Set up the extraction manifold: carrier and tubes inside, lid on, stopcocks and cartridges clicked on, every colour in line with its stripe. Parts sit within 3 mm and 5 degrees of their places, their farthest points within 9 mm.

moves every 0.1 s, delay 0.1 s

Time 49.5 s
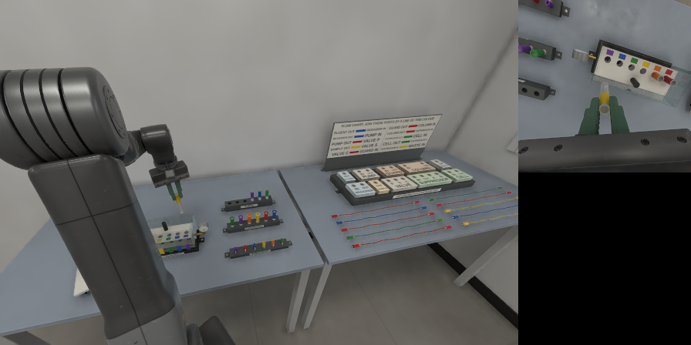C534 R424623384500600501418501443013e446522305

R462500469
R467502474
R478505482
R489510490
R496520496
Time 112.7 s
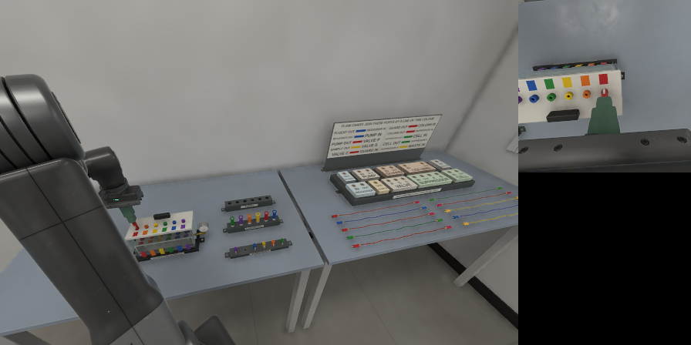C534 R392633367500600500402500479000e434524301

R501506500
R501507499
R500507499
R500509499
R500512499
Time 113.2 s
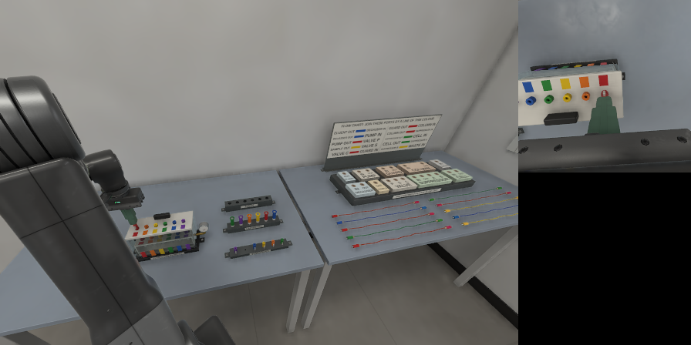C534 R392635367500600500402500479000e433525302

R500514499
R500515499
R500517499
R500518499
R500518499
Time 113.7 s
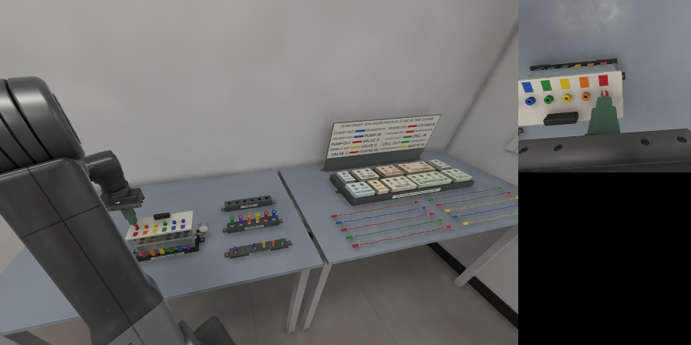C533 R392636368499600501402499479000e432525303

hold
hold
R500510499
R500503499
R500498499
R500493499
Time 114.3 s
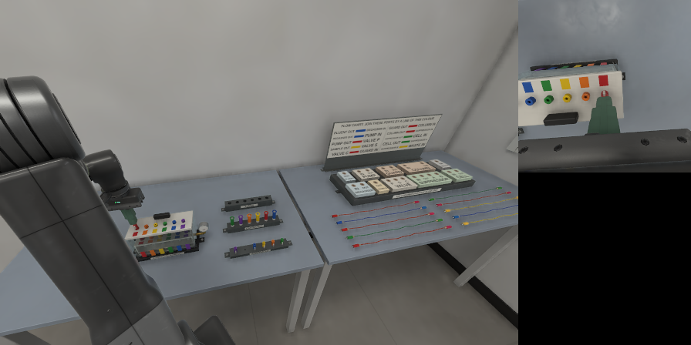C534 R392635367500600500402500479000e433524302

R501492499
hold
hold
hold
R500493499
R502488499
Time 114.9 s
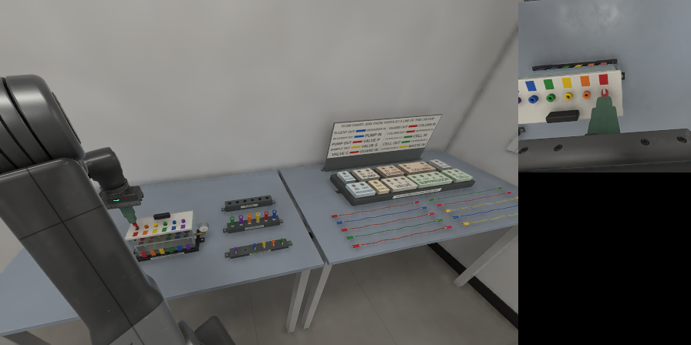C534 R392633367500600500402500479000e434524301

R512490500
R523497501
R538503501
R549506501
R555508501
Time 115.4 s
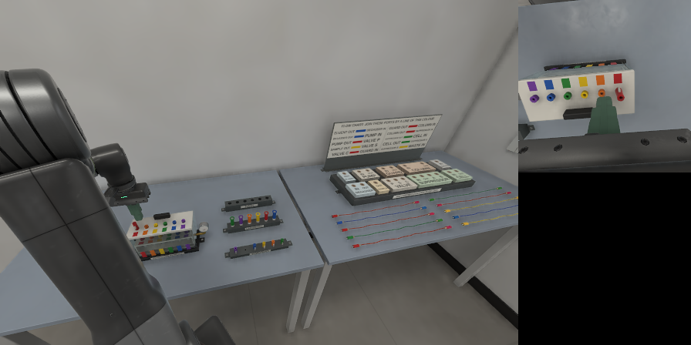C534 R401631368500600500402500479000e439522299

R556510502
R556510502
R556510502500500499522
R555511502
R555512502
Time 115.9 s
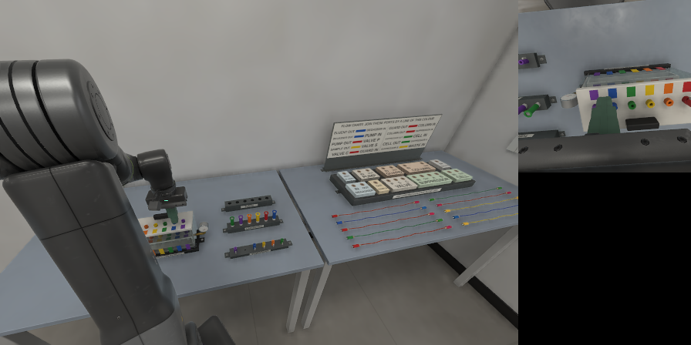C534 R430636369499600500402499479000e449520298

R555512502
R555512502
R555513502
R555514503
R555514503
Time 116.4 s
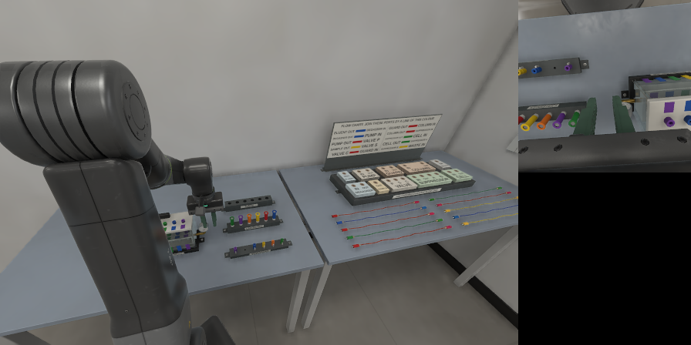C534 R459643370499600500402499479022e456521303

R555515502
R554515502
R554517503
R554518503
R553520502
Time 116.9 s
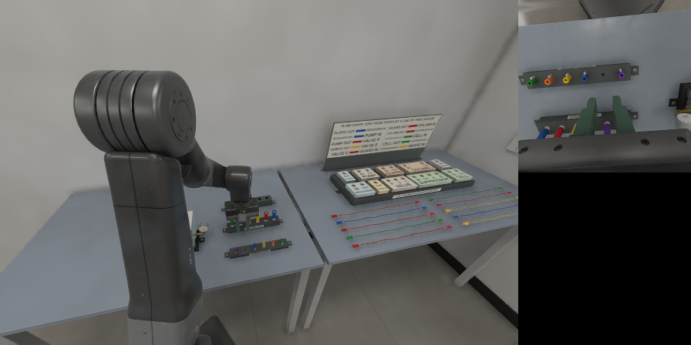C534 R488651372499600500402499479022e466524313

R550522503
R544524502
R531522502
R517518501
R507510500
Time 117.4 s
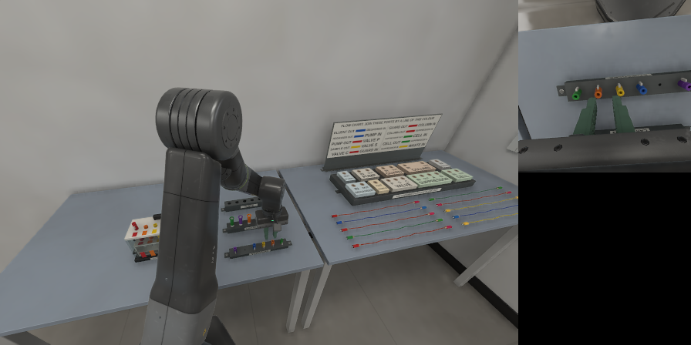C534 R512662373499600500402499479022e479532325

hold
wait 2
R499500500
hold
R498500500
R498499500
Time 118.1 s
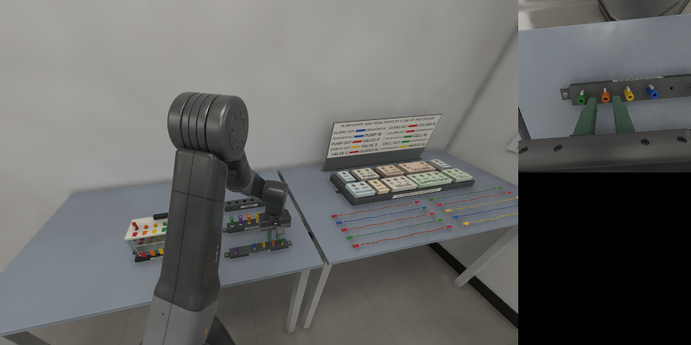C534 R514665373500600500402500479022e481533327

hold
hold
hold
R499506500
R499512499
R500514499
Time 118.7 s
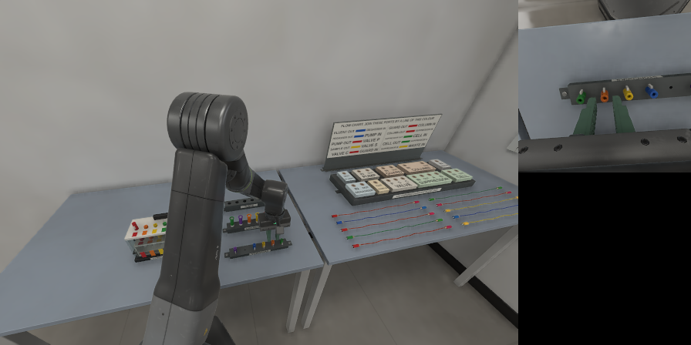C534 R514666374500600500402500479022e481534328

R500512499
R499507499
R499502499
hold
R500500499500500500478
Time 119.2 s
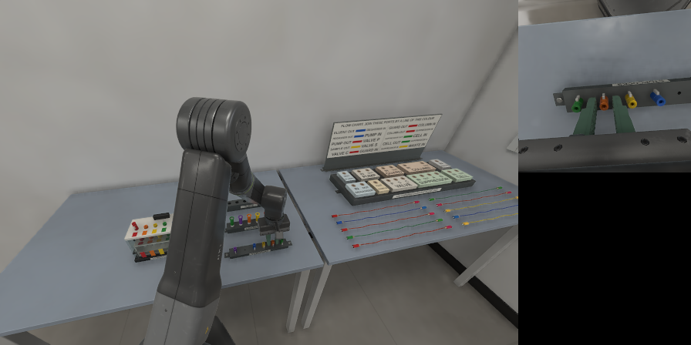C534 R514671373500600500402500479022e482536331

hold
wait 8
R500499499
hold
hold
hold
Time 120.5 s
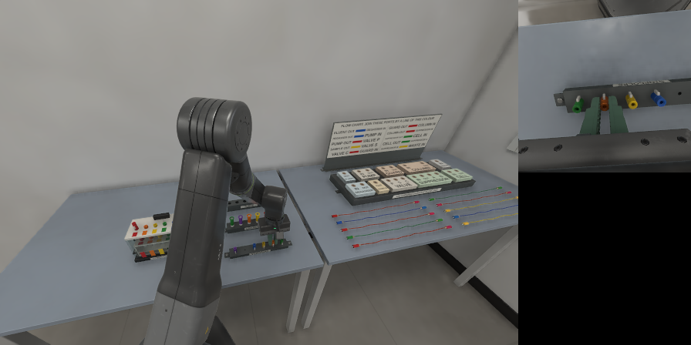C534 R514671373500600500402500479011e482536331

R499489499
R498478499
R491465499
R483458499
R471458498
R462463498
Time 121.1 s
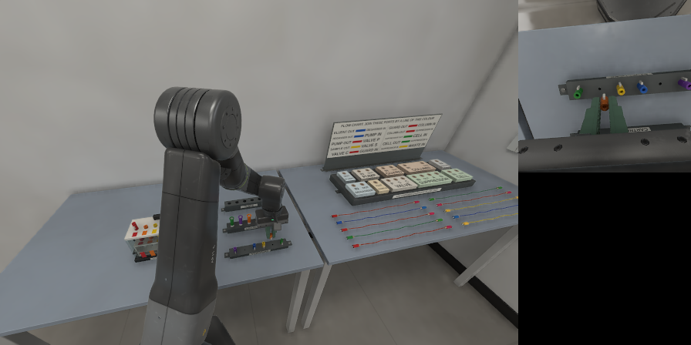C534 R510658373500600500402500479011e477529322

R455469498
R451474498
R449479498
R447482497
R446485497
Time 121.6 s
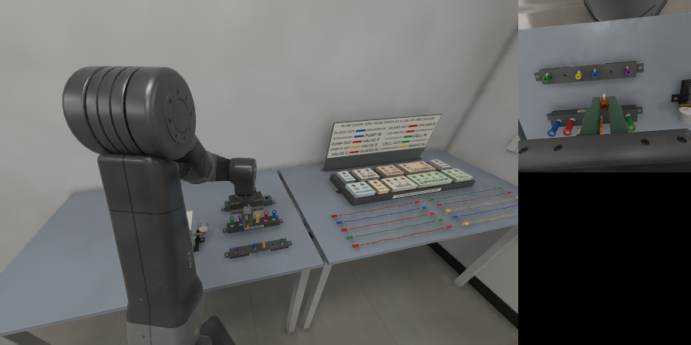C534 R487642372501600500402501479011e465522307

R446487497
R446489498
R445491498
R445492498
R445493498
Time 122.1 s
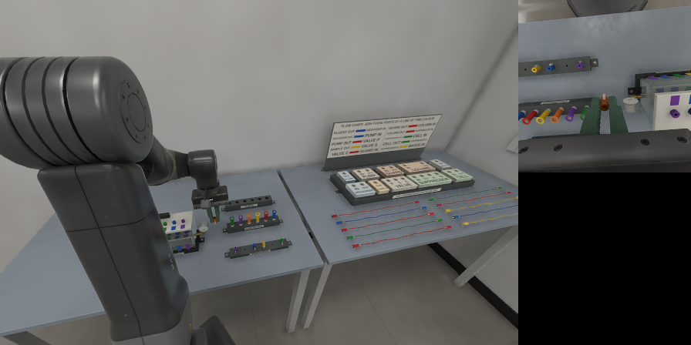C534 R459636371501600500402501479011e457519299

R445495498
R444496498
R444497499
R445498498500499501500
R445499498
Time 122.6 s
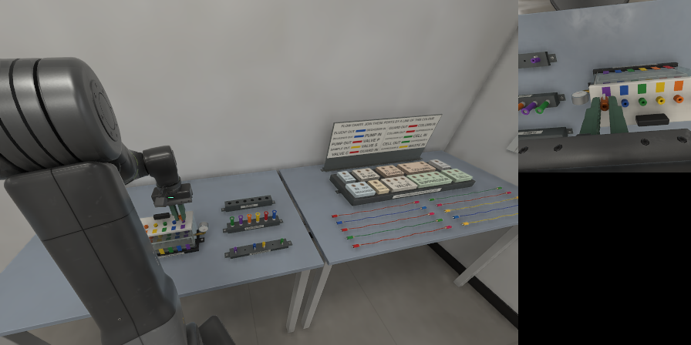C534 R430633370501600500402501479011e449520298

R445500498
R450501498
R459503499
R474505499
R488507499
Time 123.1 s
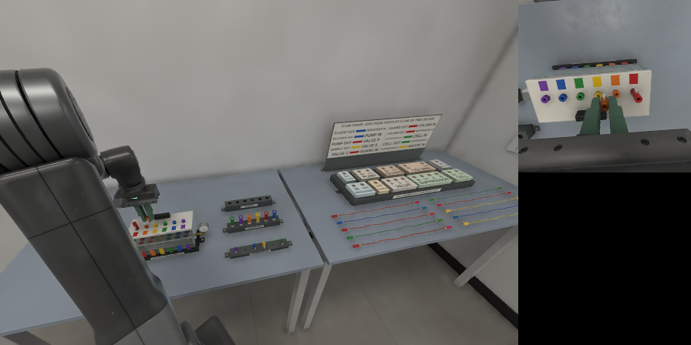C534 R403633369500600500402500478011e438523301

R496505499
hold
R501499500
hold
hold
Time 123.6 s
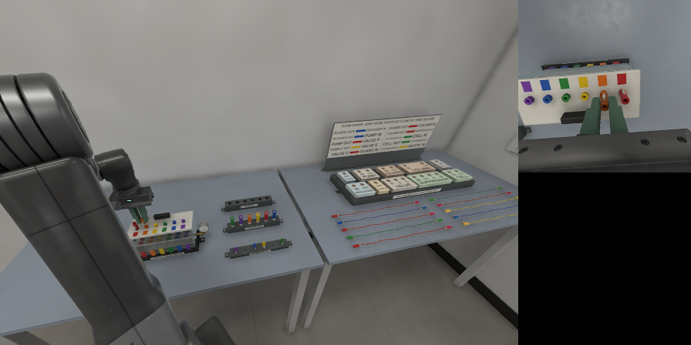C534 R399635369500600500402500478011e436524302

hold
R501499499
R502499499
hold
hold
hold
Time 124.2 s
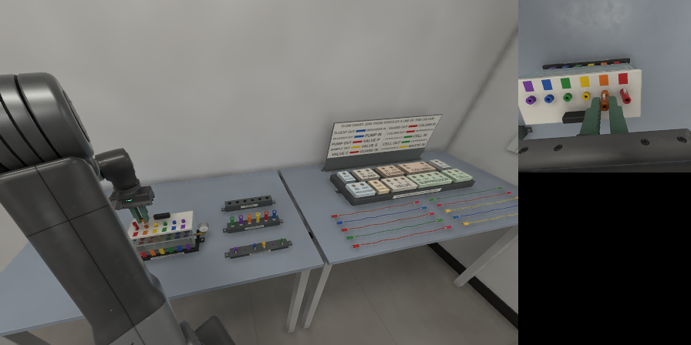C534 R400635369500600500402500478011e436524302

R500502499
R500504500
R500505500
R501505500
R501506499
R501505499
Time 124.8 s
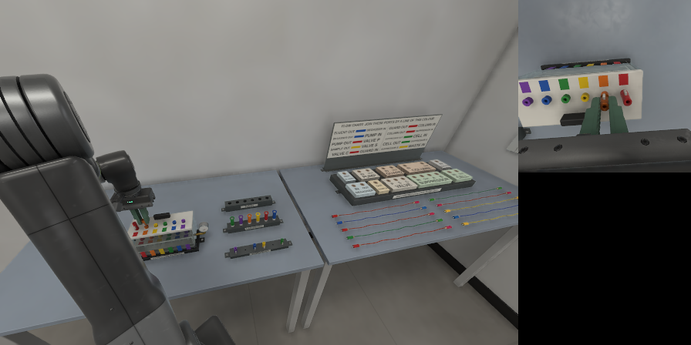C534 R400637369500600500402500478011e435524303

R501503499
hold
hold
R501500499500500500511
hold
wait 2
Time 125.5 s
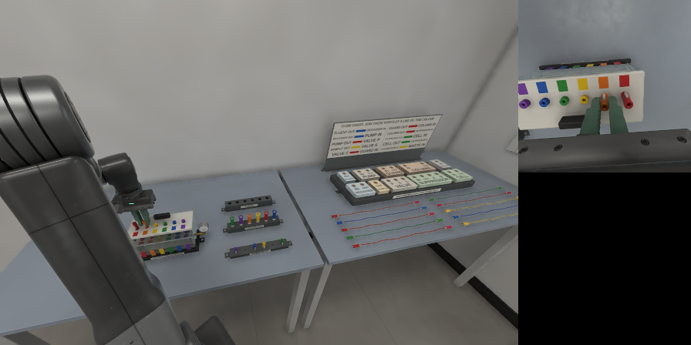C534 R400639369500600500402500478011e435524304

hold
hold
R500493499
R500486499
R501484499
R501486499
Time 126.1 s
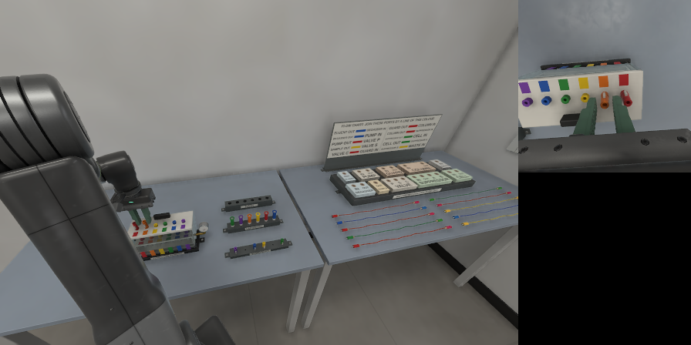C534 R400636369500600500402500478022e436524303

R500491499500501500500
hold
hold
R501500499500500500478
hold
hold
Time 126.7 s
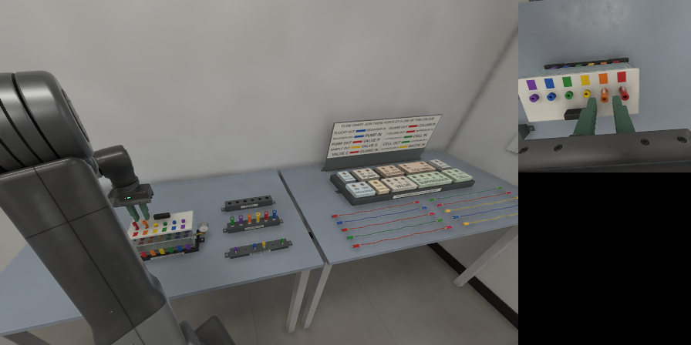C534 R400633369500600500402500479022e437523301

hold
hold
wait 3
R500501499
R500503499
R501505499
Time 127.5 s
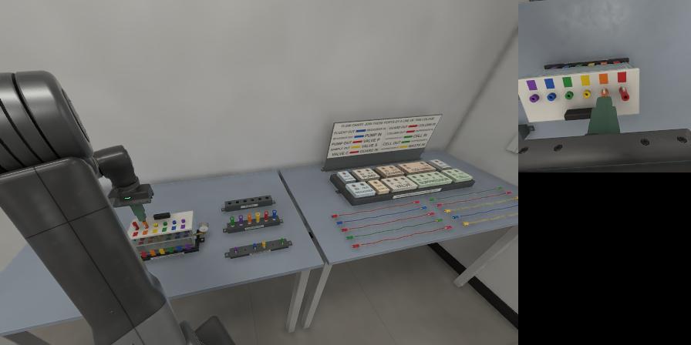C534 R400633369500600500402500479000e437523301

R501506500
R501506500
R500507499
R500508499
R500511499
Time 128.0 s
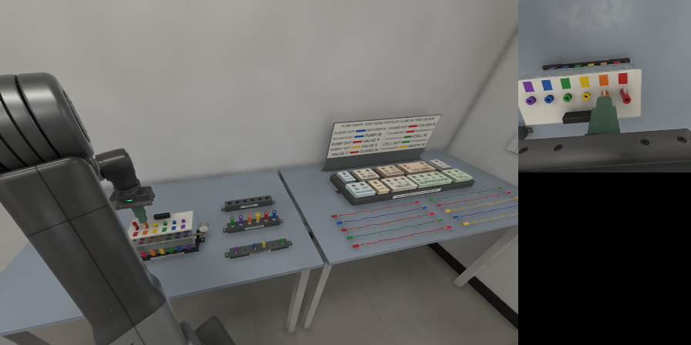C534 R400635369500600500402500479000e436524303

R500513499
R500515499
R500517499
R500518499
hold
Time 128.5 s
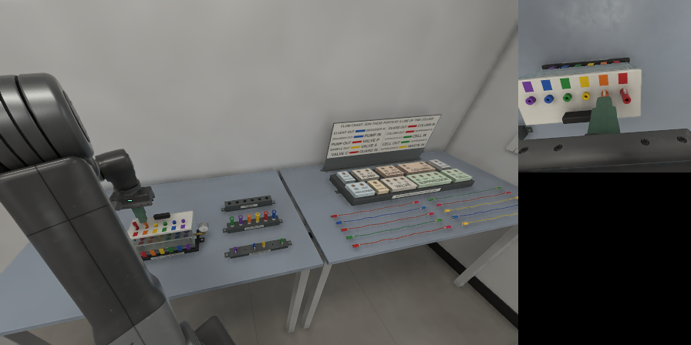C533 R399635370499600501402499479000e435524303

hold
R501510499
R501503499
R501497499
R501493499
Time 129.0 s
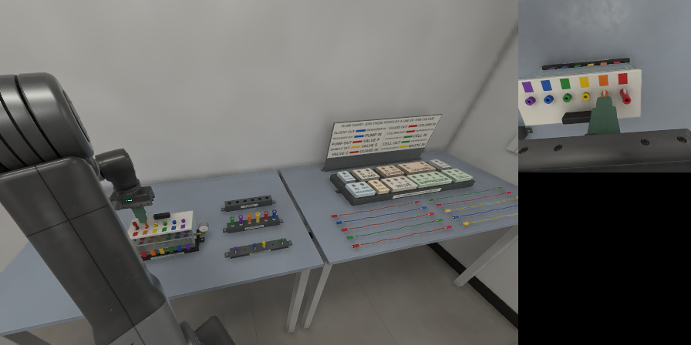C534 R400635369500600500402500479000e436524302

R500492499
hold
hold
hold
R501493499
R503488499
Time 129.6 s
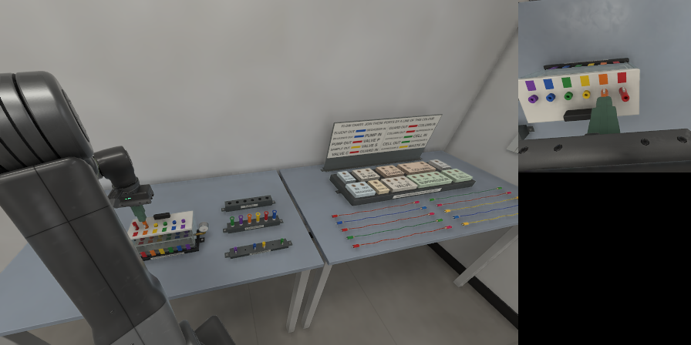C534 R400633369500600500402500479000e437523302

R510490499
R521497500
R535503500
R546507500
R552509500
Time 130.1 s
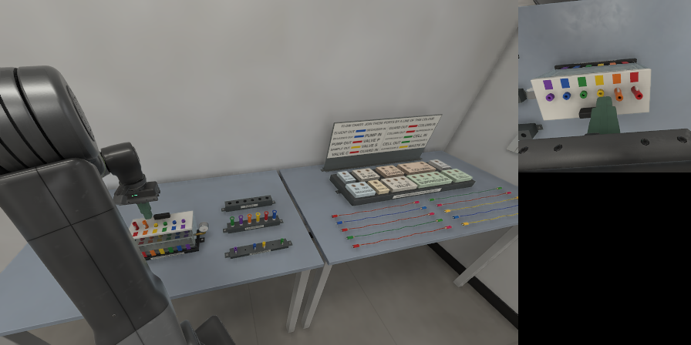C534 R408631369500600500402500479000e442521299

R554511501501500500522
R554512500
R554512500500500499500
R553512500
R553513501
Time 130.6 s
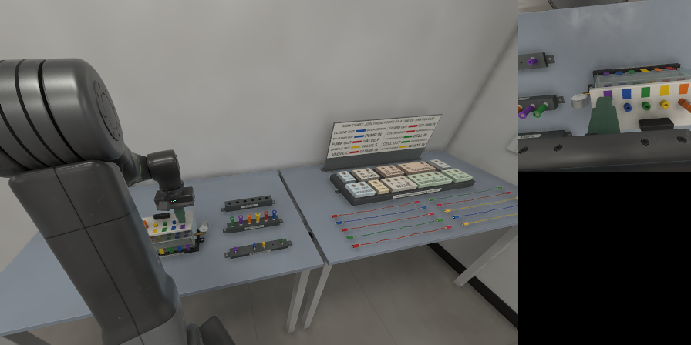C534 R436637370499600500402499479000e450520299

R553514500
R553515500
R553515501
R553516501
R552517501
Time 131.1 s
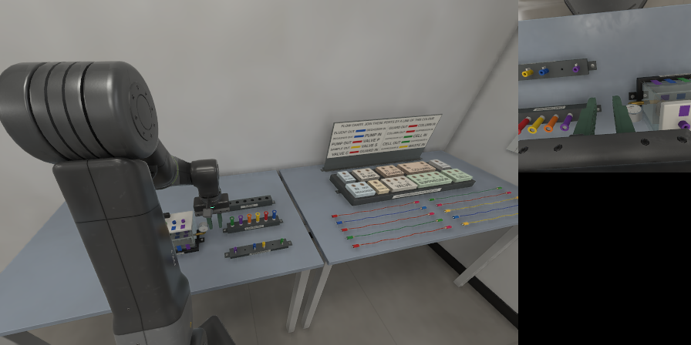C534 R464644370499600500402499479022e458521304

R552518500
R551519501
R550521501
R547524501
R541525501
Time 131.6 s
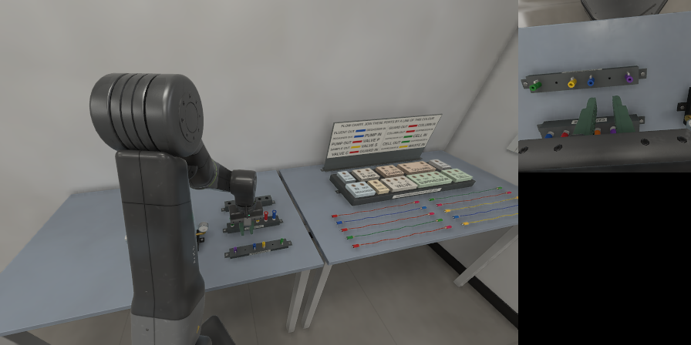C534 R492654371499600500402499479022e468525316

R528523500
R515518500
R506510500
hold
hold
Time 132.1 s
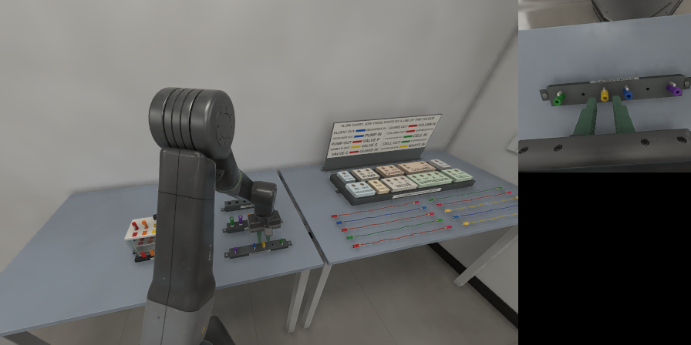C534 R505665371500600500402500479022e476531325

hold
hold
R499500499
R498500499
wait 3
R500505500
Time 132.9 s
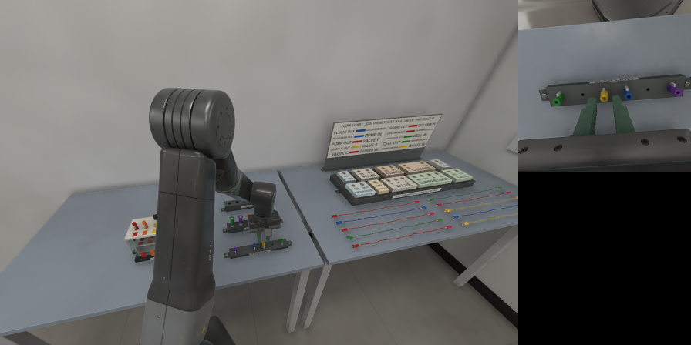C534 R505665371500600500402500479022e476531325

R500512500
R500515499
R499513498
R499507499
hold
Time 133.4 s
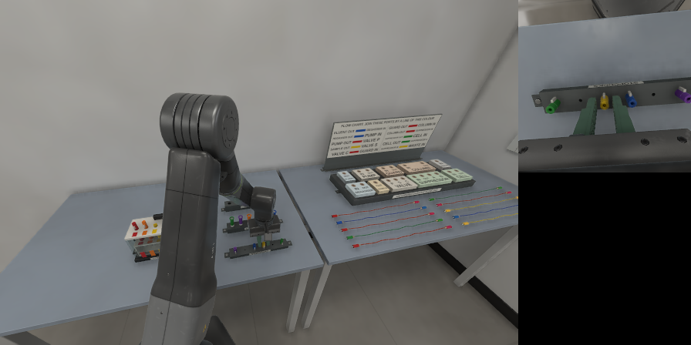C534 R505671371500600500402500479022e477534329

hold
R500499499500500500478
hold
hold
hold
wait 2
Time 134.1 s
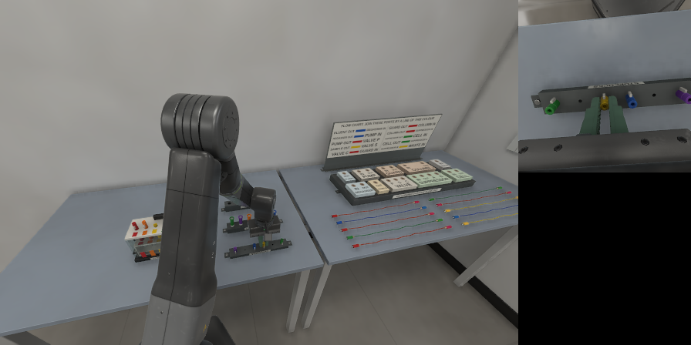C534 R505671371500600500402500479011e477534330

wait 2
R499490499
R496480499
R485470499
R472467499
R460467499
R454470499
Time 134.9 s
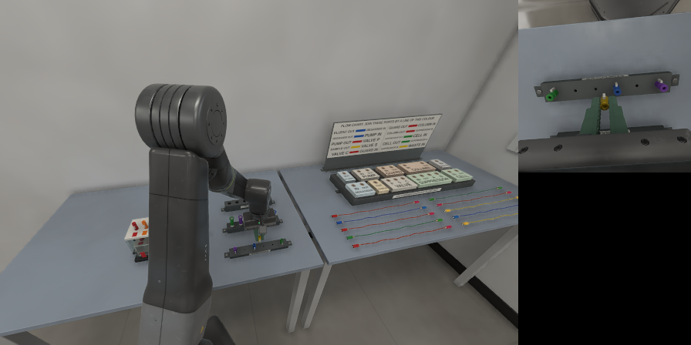C534 R499660371500600500402500479011e472528321

R451473500
R449475500
R448477499
R448478499
R447479499
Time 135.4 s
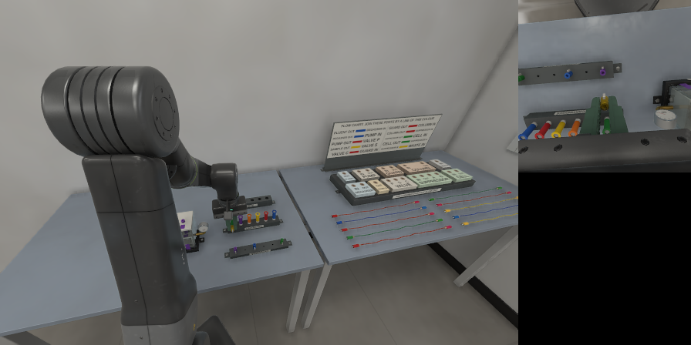C534 R473646371501600500402501479011e460522307

R447480500
R446482500
R446484500
R445485499500499501500
R445486500
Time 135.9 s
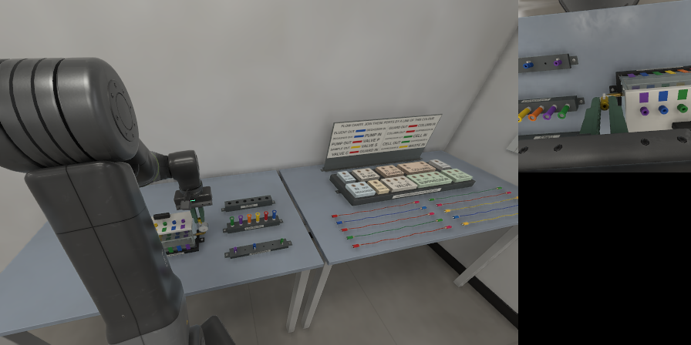C534 R445636371501600500402501479011e453520299

R445488500
R445491500
R447497500
R452502499
R467509500
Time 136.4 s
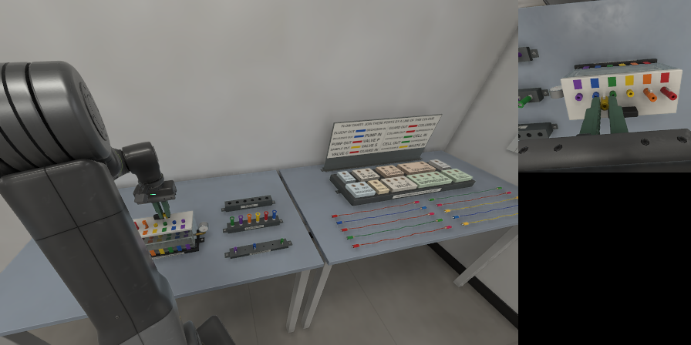C534 R417631371500600500402500478011e444521299

R484513500
R496510500
R500503499
R501500499
hold
